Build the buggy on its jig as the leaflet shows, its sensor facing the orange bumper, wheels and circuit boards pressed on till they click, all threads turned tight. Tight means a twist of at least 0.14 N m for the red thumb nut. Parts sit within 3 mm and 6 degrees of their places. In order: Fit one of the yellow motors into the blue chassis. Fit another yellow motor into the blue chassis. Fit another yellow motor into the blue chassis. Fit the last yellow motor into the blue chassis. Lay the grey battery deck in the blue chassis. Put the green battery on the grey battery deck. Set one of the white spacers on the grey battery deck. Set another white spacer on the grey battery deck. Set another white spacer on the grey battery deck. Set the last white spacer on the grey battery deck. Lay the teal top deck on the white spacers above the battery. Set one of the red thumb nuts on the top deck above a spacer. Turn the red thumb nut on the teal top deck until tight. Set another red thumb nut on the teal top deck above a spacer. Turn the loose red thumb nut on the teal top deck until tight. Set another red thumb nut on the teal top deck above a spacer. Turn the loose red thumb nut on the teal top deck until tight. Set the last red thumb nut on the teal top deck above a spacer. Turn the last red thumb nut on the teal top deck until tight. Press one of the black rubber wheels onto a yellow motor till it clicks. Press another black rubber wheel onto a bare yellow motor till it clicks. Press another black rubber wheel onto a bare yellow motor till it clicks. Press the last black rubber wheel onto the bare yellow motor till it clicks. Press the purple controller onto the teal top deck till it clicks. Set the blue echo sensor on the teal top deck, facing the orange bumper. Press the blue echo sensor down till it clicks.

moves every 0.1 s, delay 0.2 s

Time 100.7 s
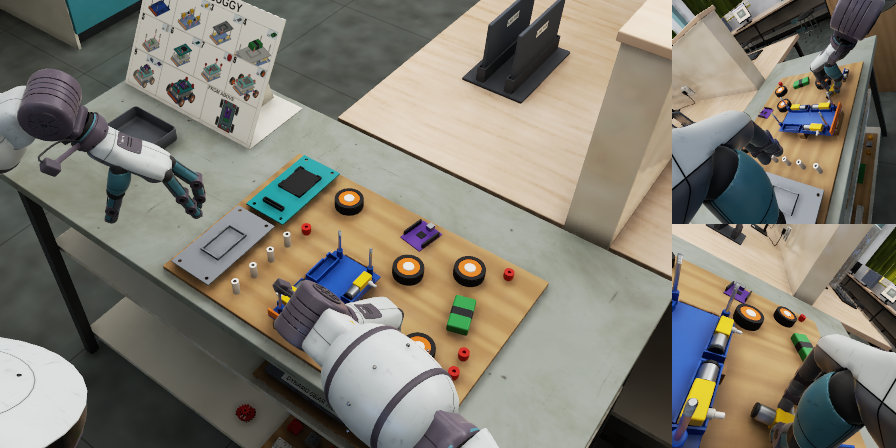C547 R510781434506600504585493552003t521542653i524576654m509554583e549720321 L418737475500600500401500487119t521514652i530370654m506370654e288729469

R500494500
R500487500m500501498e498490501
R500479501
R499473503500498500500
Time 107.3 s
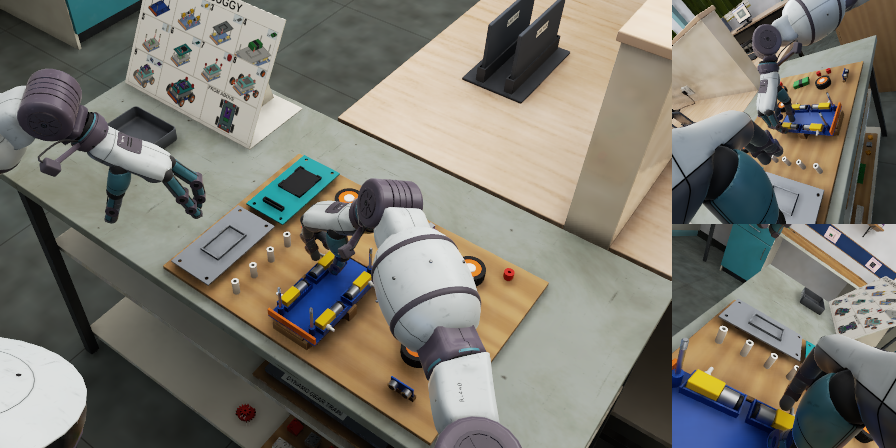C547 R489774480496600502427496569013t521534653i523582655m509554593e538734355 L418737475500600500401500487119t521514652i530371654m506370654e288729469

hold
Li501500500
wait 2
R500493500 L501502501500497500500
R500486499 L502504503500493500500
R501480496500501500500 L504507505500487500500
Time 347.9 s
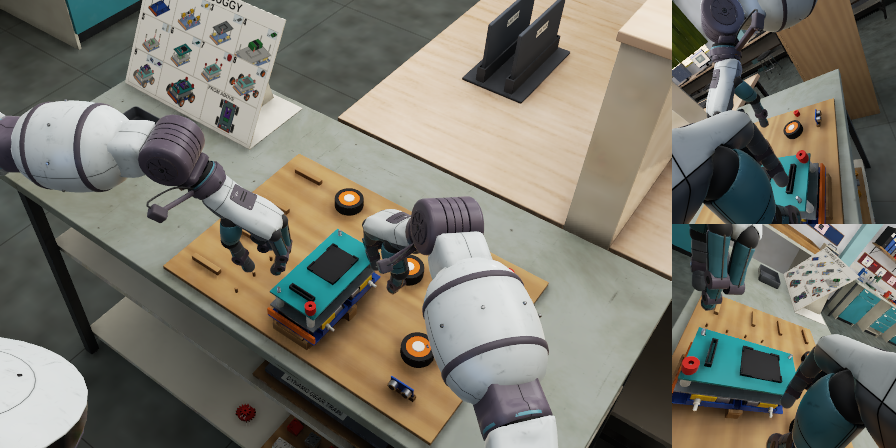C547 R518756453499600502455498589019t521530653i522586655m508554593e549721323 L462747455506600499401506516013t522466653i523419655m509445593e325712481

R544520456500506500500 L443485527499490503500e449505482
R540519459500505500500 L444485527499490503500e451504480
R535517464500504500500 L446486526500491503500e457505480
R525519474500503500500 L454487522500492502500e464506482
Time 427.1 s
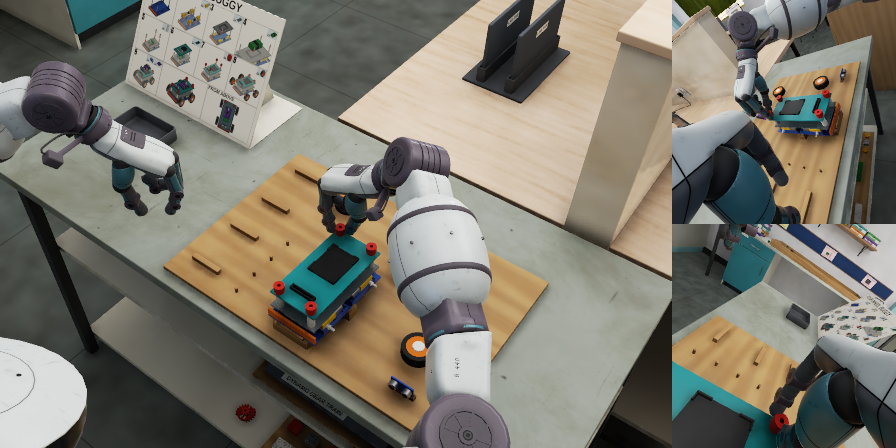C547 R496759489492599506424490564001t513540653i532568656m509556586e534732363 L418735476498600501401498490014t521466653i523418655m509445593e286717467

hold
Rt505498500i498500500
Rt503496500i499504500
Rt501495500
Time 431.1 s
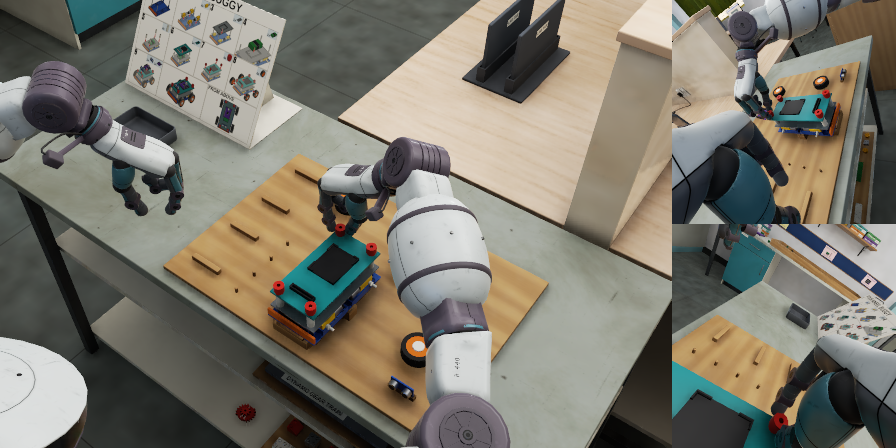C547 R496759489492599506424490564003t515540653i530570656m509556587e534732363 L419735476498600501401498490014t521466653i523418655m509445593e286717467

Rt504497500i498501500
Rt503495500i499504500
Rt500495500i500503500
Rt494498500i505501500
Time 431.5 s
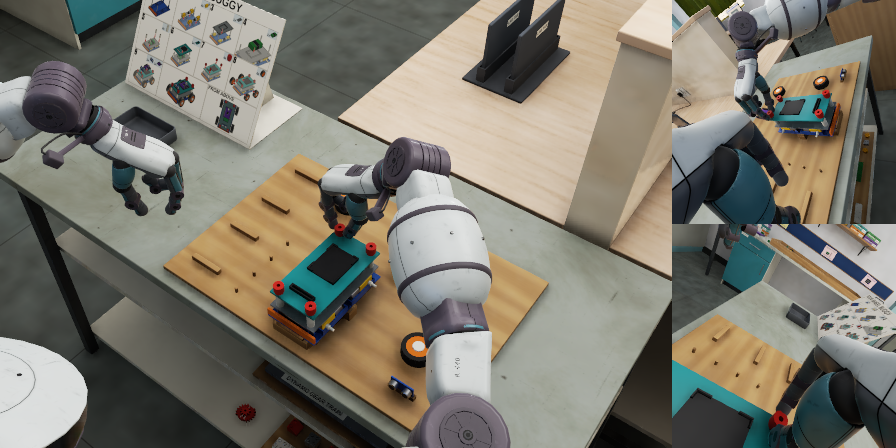C547 R496759489492599506424490564006t522538654i524572656m509556587e534732363 L419735476498600501401498490014t521466653i523418655m509445593e286717467

Rt488502500i511498500
Rt485507500i514493500
Rt489509500i511492500
Rt497509500i504491499
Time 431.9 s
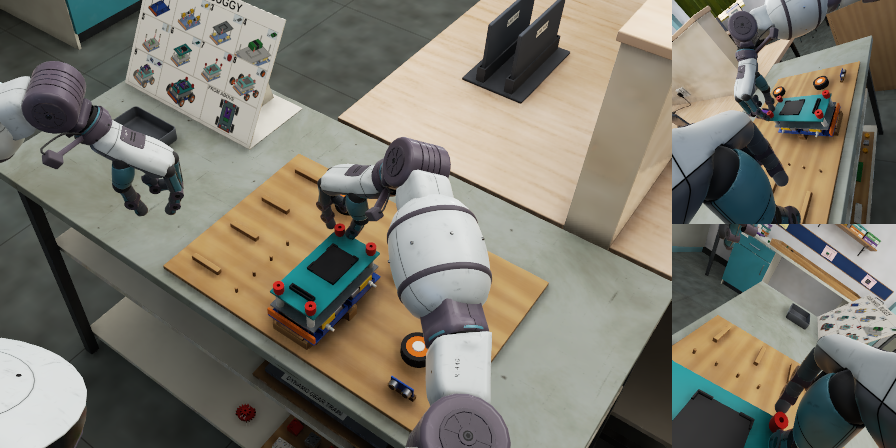C547 R496759489492599506424490564010t514535654i532574656m509556587e534732363 L418735476498600501401498490014t521466653i523418655m509445593e286717467

Rt505510499i497490497
Rt509510499i493489497
Rt509505500i494492498
hold
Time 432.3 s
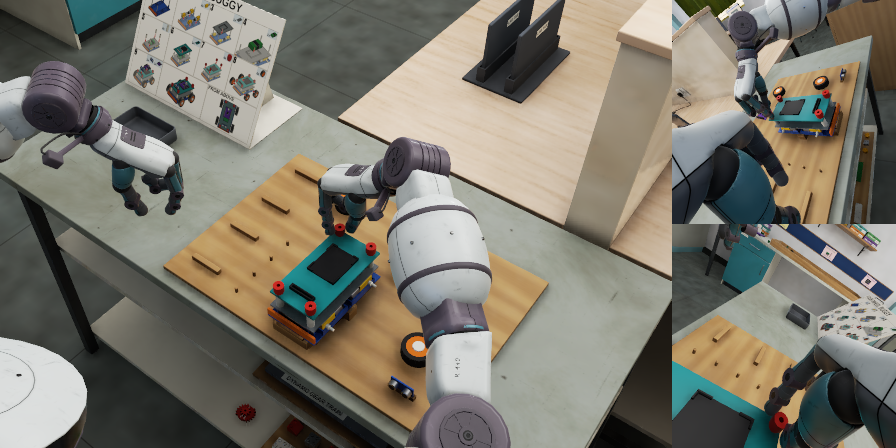C547 R496759489492599506424490564000t509544654i539565655m509556587e534732363 L418735476498600501401498490014t521466653i523418655m509445593e286717467

Rt509504499i495493497
Rt510505498i494494496
Rt512506498
Rt512507498i494494496
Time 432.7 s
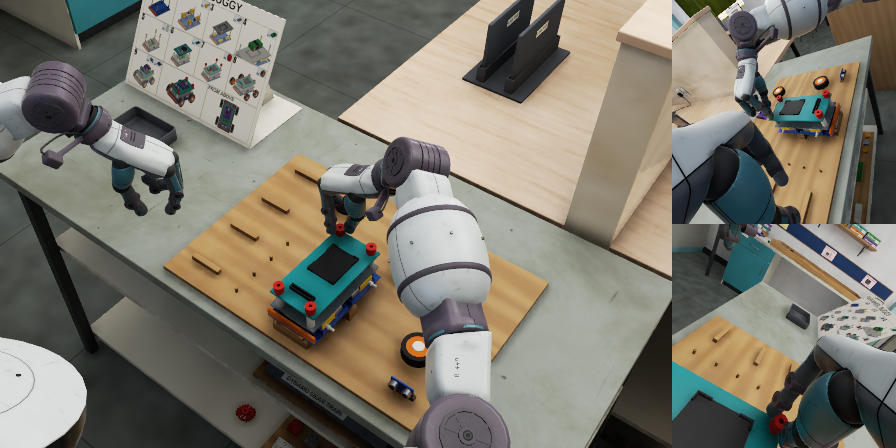C547 R496759489492599506424490564000t510543654i536564656m509556587e534732363 L418735476498600501401498490014t521466653i523418655m509445593e286717467

Rt513508497i495492496
Ri495491496
Rt511510497
Rt505499500i498500500
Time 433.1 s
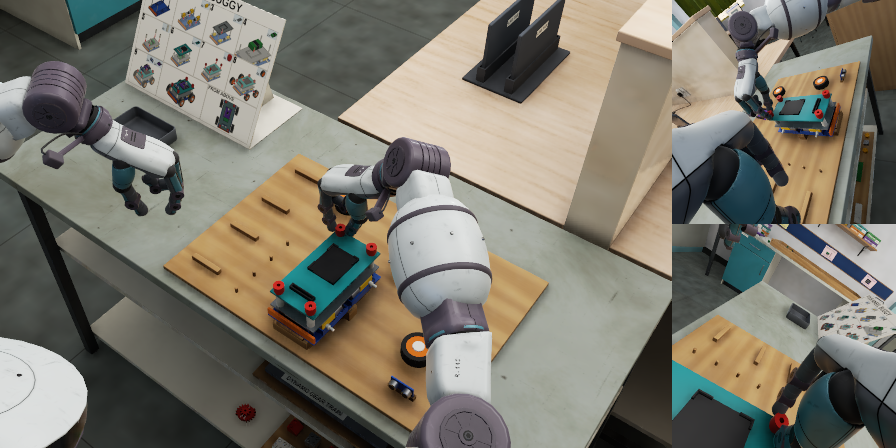C547 R496759489492599506424490564004t516539653i528570656m509556587e534732363 L419735476498600501401498490014t521466653i523418655m509445593e286717467

Rt503496500i499503500
Rt502495500i500504500
Rt498497500i503502499
Rt491501500i509499500
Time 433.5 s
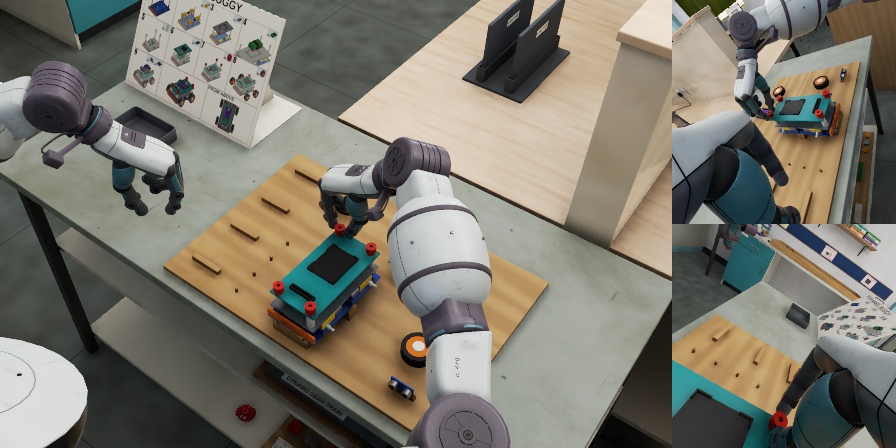C547 R496759489492599506424490564008t522536653i524573656m509556587e534732363 L419735476498600501401498490014t521466653i523418655m509445593e286717467

Rt485506500i513495500
Rt486509500i513492500
Rt493509500i507492499
Rt502509500i499491499
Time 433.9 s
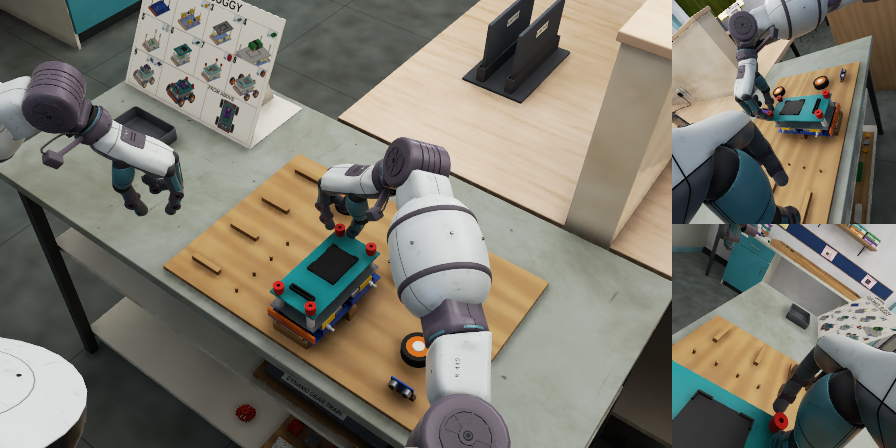C547 R496759489492599506424490564008t511536654i535572656m509556587e534732363 L418735476498600501401498490014t521466653i523418655m509445593e286717467

Rt508510499i494489497
Rt509509499i493489497
Rt509505500i494492498
Rt510504499i495493497
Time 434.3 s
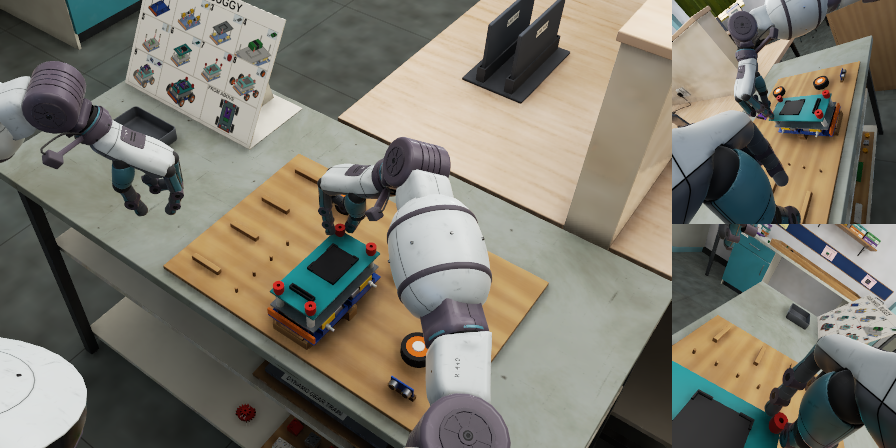C547 R496759489492599506424490564000t509545653i538565655m509556587e534732363 L418735476498600501401498490014t521466653i523418655m509445593e286717467

Ri495493497
Rt511506498i495494496
Rt512508498i494495497
Rt512509497i494494496
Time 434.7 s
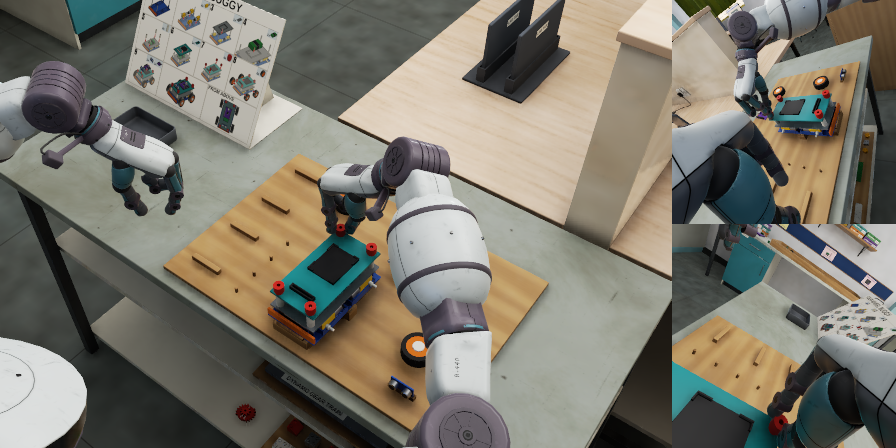C547 R496759489492599506424490564000t511541654i535565656m509556587e534732363 L418735476498600501401498490014t521466653i523418655m509445593e286717467

Rt511509497i495492496
Rt510510497i497490496
hold
Rt503498500i498502500
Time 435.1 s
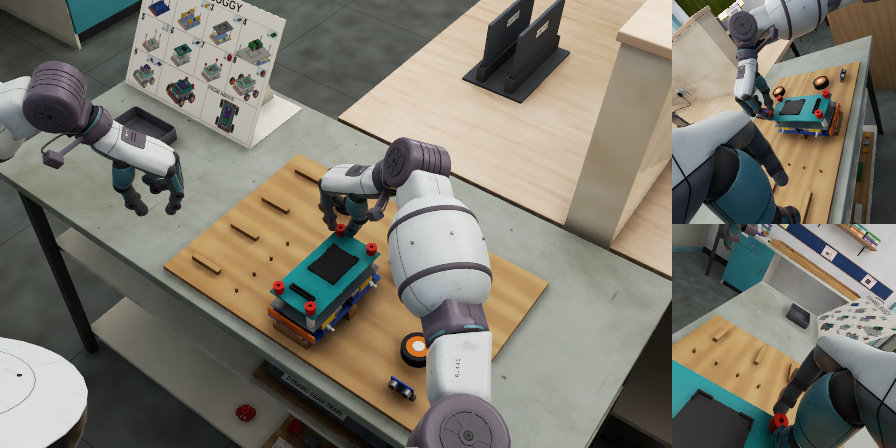C547 R496759489492599506424490564005t518538653i527571656m509556587e534732363 L419735476498600501401498490014t521466653i523418655m509445593e286717467

Rt503495500i499505500
Rt500496500i501504500
Rt494498500i507501500
Rt487503500i512497500
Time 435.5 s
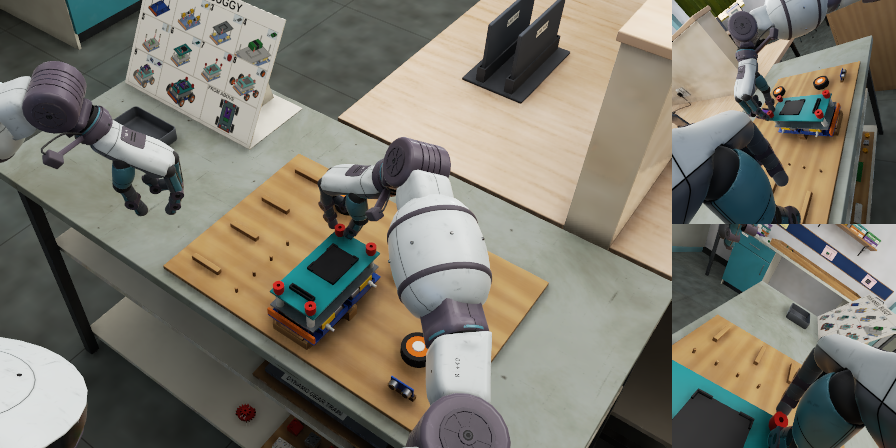C547 R496759489492599506424490564009t522535654i524573656m509556587e534732363 L419735476498600501401498490014t521466653i523418655m509445593e286717467

Rt485508500i514493500
Rt490509500i509492500
Rt498509500i502491499
Rt506510499i495489497
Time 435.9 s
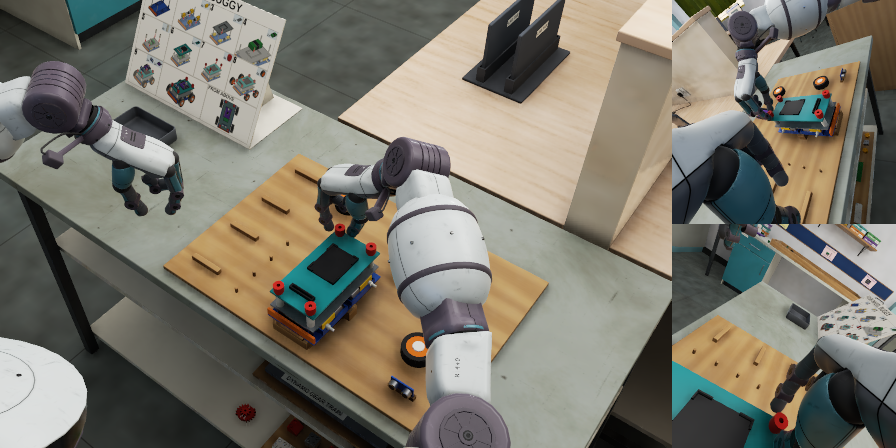C547 R496759489492599506424490564008t511536654i536572656m509556587e534732363 L418735476498600501401498490014t521466653i523418655m509445593e286717467

Rt509510499i493489497
Rt509505500i494492498
Rt509505499i495493497
Rt509505499i495493497
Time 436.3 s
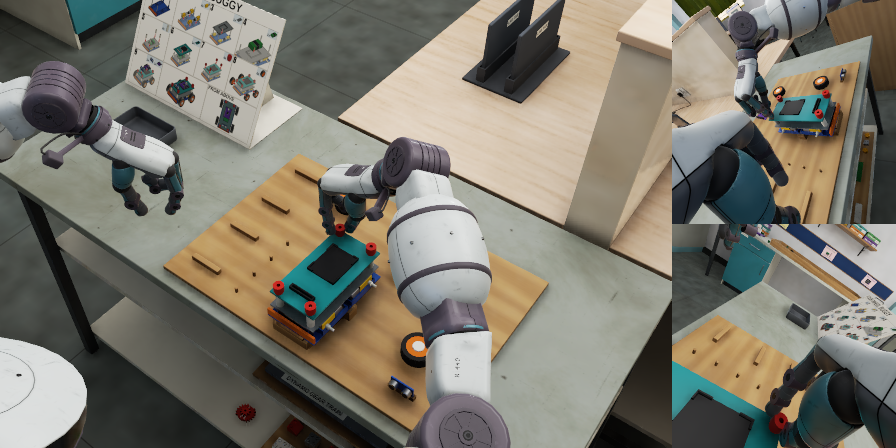C547 R496759489492599506424490564000t509545654i537565656m509556587e534732363 L418735476498600501401498490014t521466653i523418655m509445593e286717467

Rt511506499i495494497
Rt513507498i495495497
Rt514508498i495495497
Rt515509497i495495496
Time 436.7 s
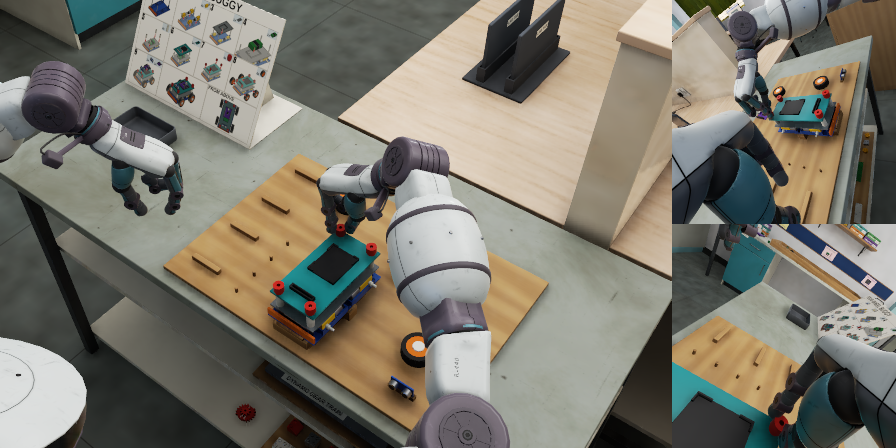C547 R496759489492599506424490564000t510540654i532565655m509556587e534732363 L418735476498600501401498490014t521466653i523418655m509445593e286717467

Ri496494496
Rt513512497i498492496
Rt505499500i498501499
Rt504495500i499504500
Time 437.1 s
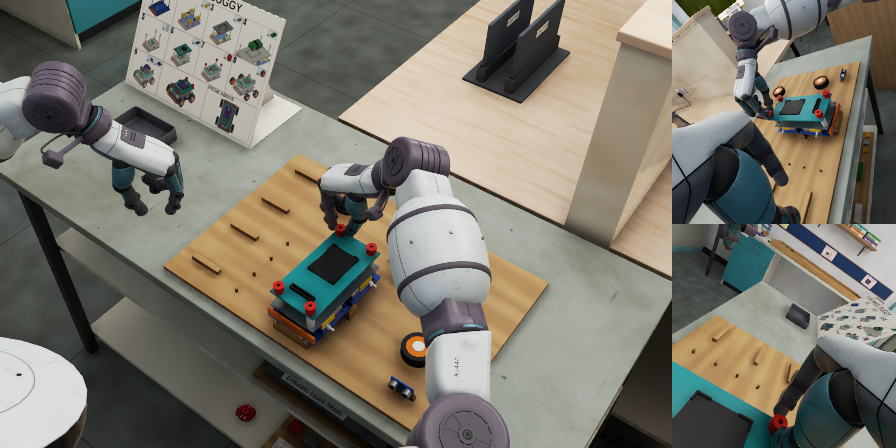C547 R496759489492599506424490564005t518538653i526570656m509556587e534732363 L419735476498600501401498490014t521466653i523418655m509445593e286717467

Rt502495500
Rt497497500i504502500
Rt489502500i510498500
Rt485506500i514494500
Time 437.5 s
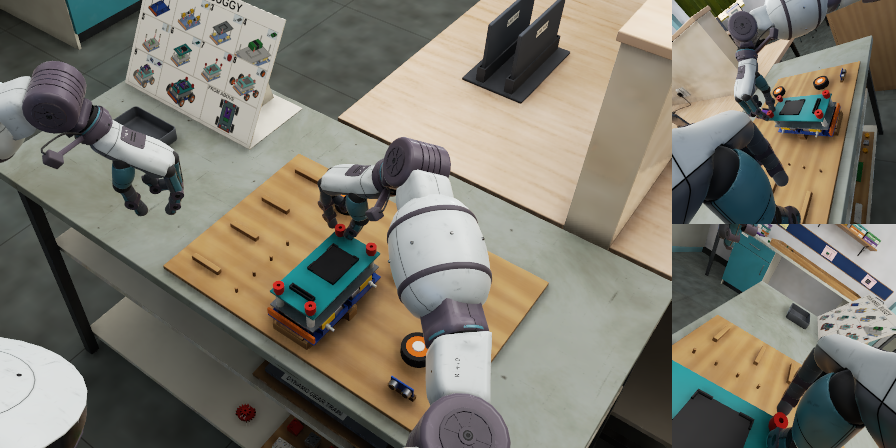C547 R496759489492599506424490564011t523534653i524574656m509556587e534732363 L418735476498600501401498490014t521466653i523418655m509445593e286717467

Rt486509500i512492500
Rt495509500i505492499
Rt504510500i498491498
Rt509510499i493489497
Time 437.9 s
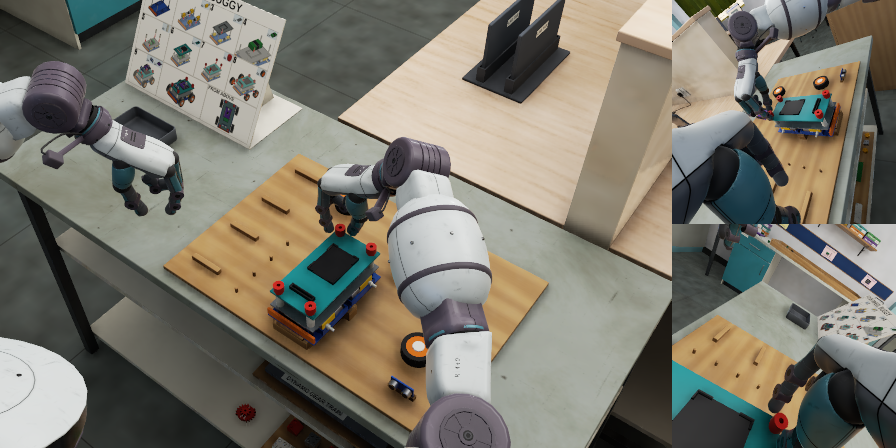C547 R496759489492599506424490564005t508538654i538570656m509556587e534732363 L418735476498600501401498490014t521466653i523418655m509445593e286717467

Rt510506500i494492498
hold
Rt509505499i496493497
R500501500t509505498i495493496
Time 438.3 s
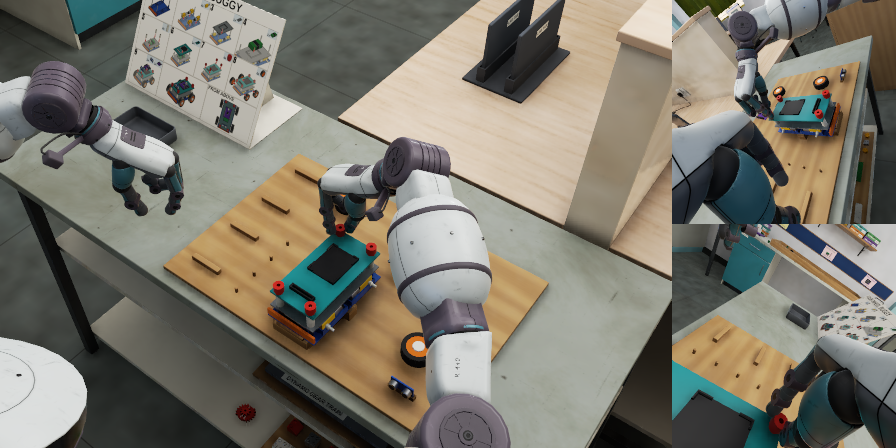C547 R496759489492599506424490564000t510544654i536565656m509556587e534732363 L418735476498600501401498490014t521466653i523418655m509445593e286717467

Rt510506498i494493496
Rt511506497i494493496
Rt512507498i495492497
Rt511509497i495491496
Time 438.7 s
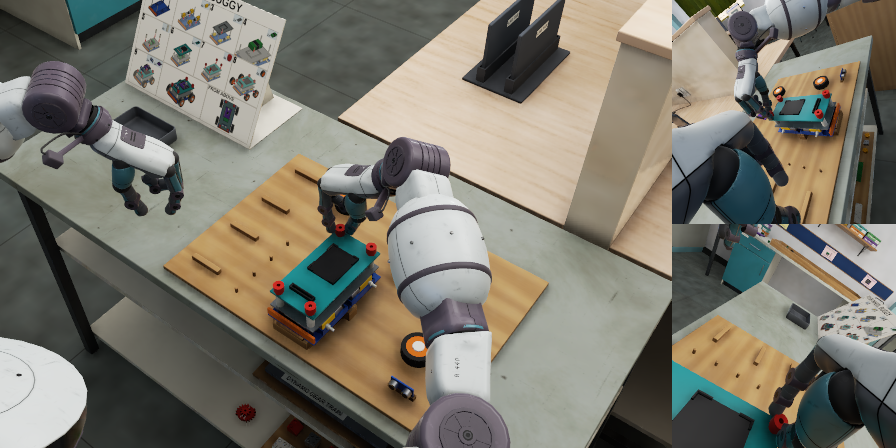C547 R496759489492599506424490564001t513541654i532569656m509556587e534732363 L418735476498600501401498490014t521466653i523418655m509445593e286717467

Rt511510498i497490497
Rt505499500i497500500
Rt504497500i499503500
Rt502495499i499504499
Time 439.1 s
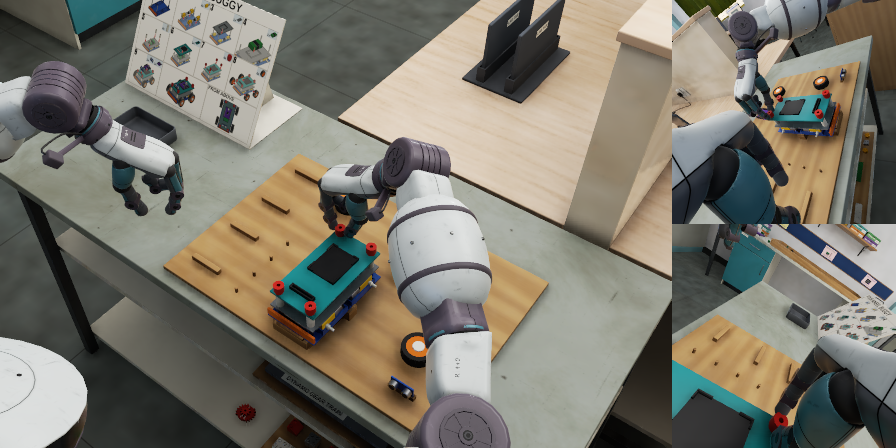C547 R496759489492599506424490564006t521538654i525571656m509556587e534732363 L419735476498600501401498490014t521466653i523418655m509445593e286717467

Rt499497499i502503499
Rt492500500i508500500
Rt486505500i513496500
Rt485508500i513492500
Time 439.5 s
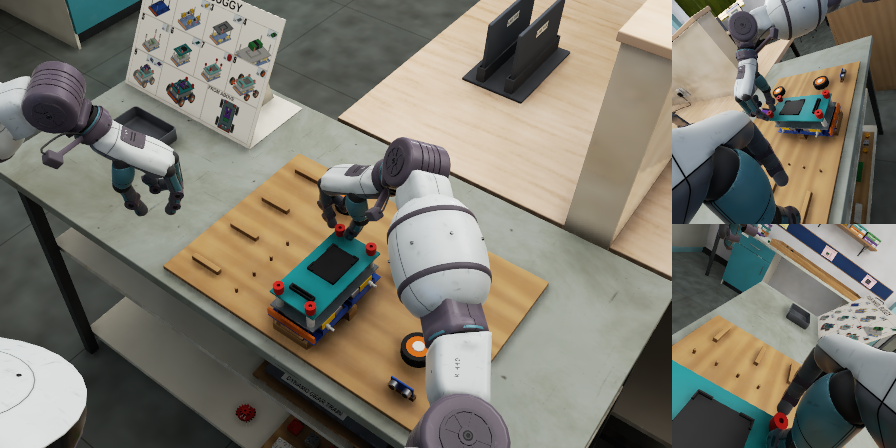C547 R496759489492599506424490564012t523533653i524575655m509556587e534732363 L418735476498600501401498490014t521466653i523418655m509445593e286717467

Rt491509500i508492500
Rt500509500i500491499
Rt508510500i495489498
Rt509510499i493489497
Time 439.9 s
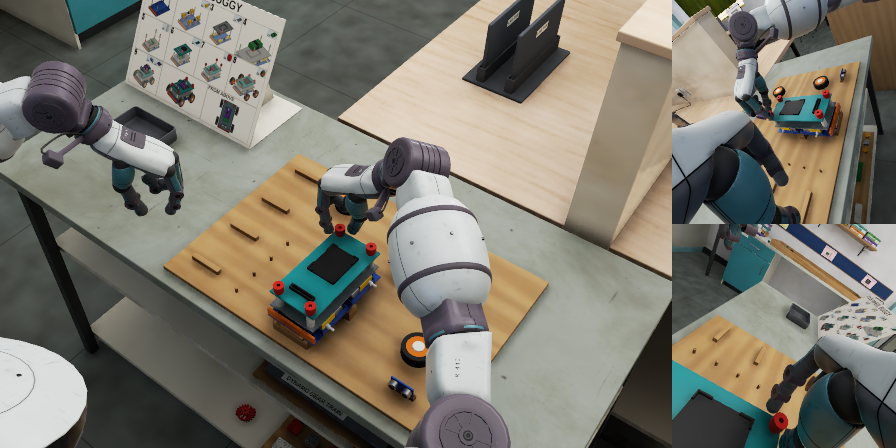C547 R496759489492599506424490564002t506540653i539569656m509556587e534732363 L418735476498600501401498490014t521466653i523418655m509445593e286717467

Rt510505500i495492498
Ri495493497
Rt510505499i495493497
Rt512506498i495494496
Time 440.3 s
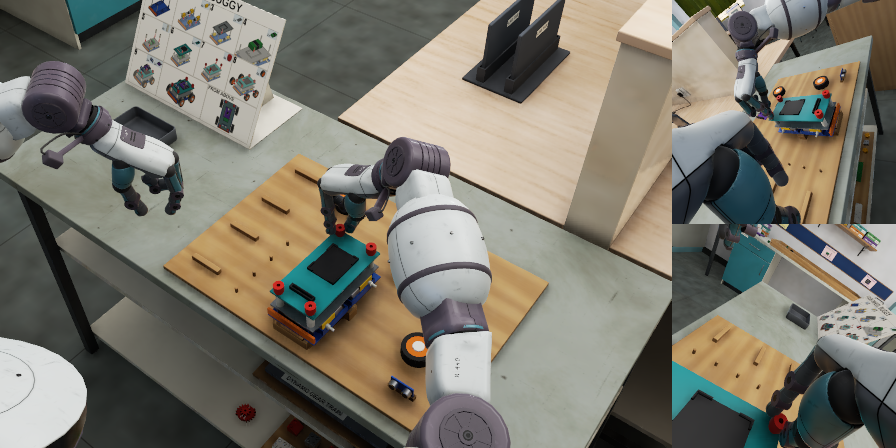C547 R496759489492599506424490564000t509543654i536565656m509556587e534732363 L418735476498600501401498490014t521466653i523418655m509445593e286717467

Rt513507498i494495497
Rt514508498i494494496
Rt513508498i494492496
Rt512509497
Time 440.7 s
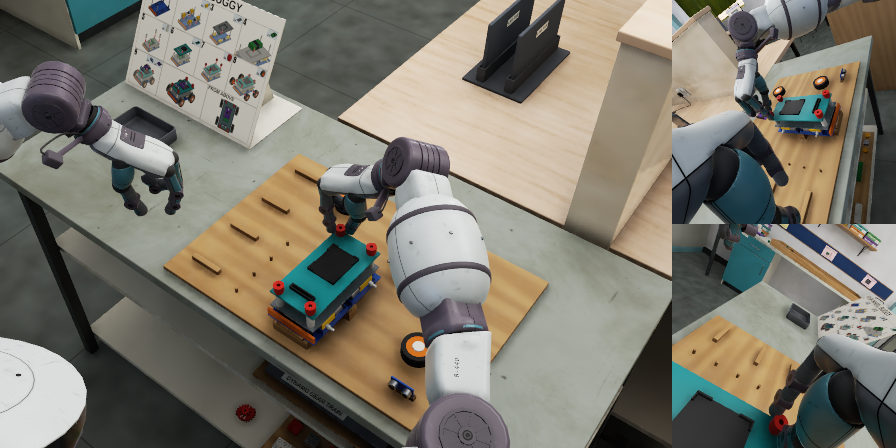C547 R496759489492599506424490564001t512540653i532568656m509556587e534732363 L418735476498600501401498490014t521466653i523418655m509445593e286717467

hold
Rt504498500i499501500
Rt501495500i499504500
Rt500495500i500504500
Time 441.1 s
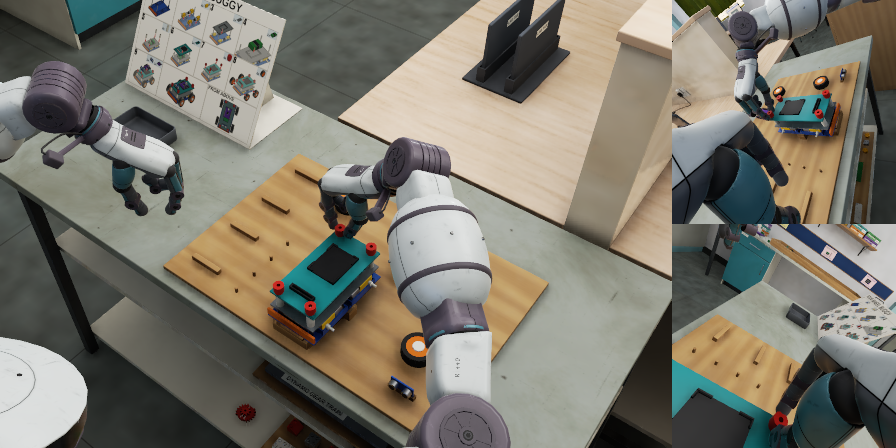C547 R496759489492599506424490564005t522538653i524572656m509556587e534732363 L419735476498600501401498490014t521466653i523418655m509445593e286717467

Rt495497500i506501500
Rt488502500i511497500
Rt485507500i514493500
Rt488509500i510492499
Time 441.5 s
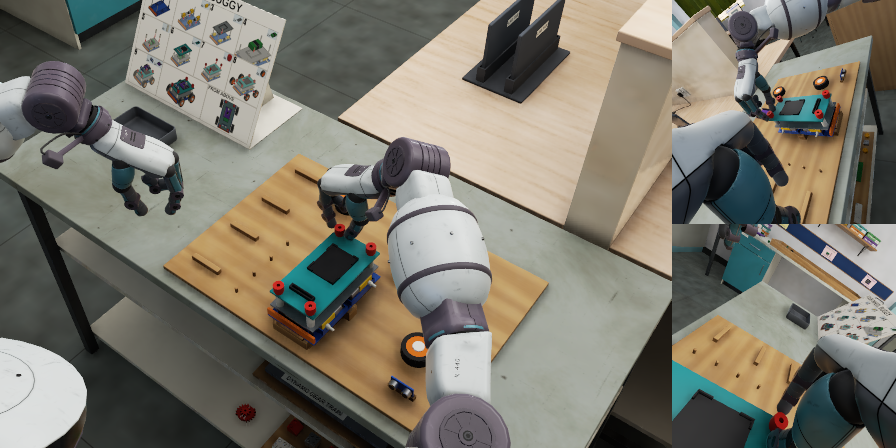C547 R496759489492599506424490564012t521533653i525575656m509556587e534732363 L418735476498600501401498490014t521466653i523418655m509445593e286717467

Rt497509500i504492499
Rt505510499i497490498
Rt509510499i493489497
Rt509505500i494492498
